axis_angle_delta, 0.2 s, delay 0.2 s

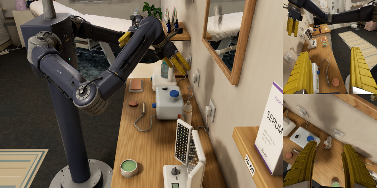R 681 -316 380, 54 26 -80, 47 -88 3, 76. L 449 -24 386, -17 -94 -29, -98 18 -2, 110. Camera 547 -1266 801, -3 86 -50, 100 3 -2

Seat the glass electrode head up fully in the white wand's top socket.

done
